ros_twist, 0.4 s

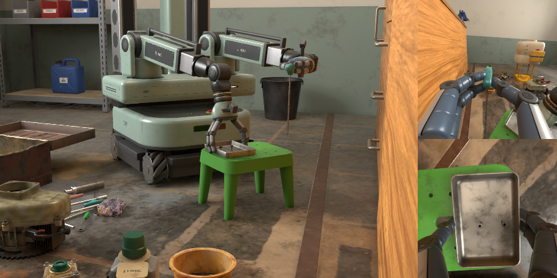R 579 -85 210, 28 0 -96, 0 -100 0, 105, tips 0 -62 146, 12 59 147, -12 59 147. L 659 103 467, 64 -77 0, -77 -64 0, 5, tips 0 13 145, 12 -10 145, -12 -8 146. Camera 1989 -900 585, -87 45 -21, 46 89 0

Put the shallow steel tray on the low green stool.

right_twist: {linear: {x: -0.001, y: -0.002, z: -0.004}, angular: {x: 0.00, y: 0.00, z: 0.00}}
right_gripper: {position: 0.110}
right_thumb: {thumb_x: 0.000, thumb_y: -0.056, thumb_z: -0.005}
right_index: {index_x: 0.000, index_y: 0.048, index_z: -0.003}
right_middle: {middle_x: 0.000, middle_y: 0.047, middle_z: -0.003}
left_twist: {linear: {x: 0.000, y: 0.000, z: 0.000}, angular: {x: 0.00, y: 0.00, z: 0.00}}
left_gripper: {position: 0.000}
left_thumb: {thumb_x: 0.000, thumb_y: 0.000, thumb_z: 0.000}
left_index: {index_x: 0.000, index_y: 0.000, index_z: 0.000}
left_middle: {middle_x: 0.000, middle_y: 0.000, middle_z: 0.000}
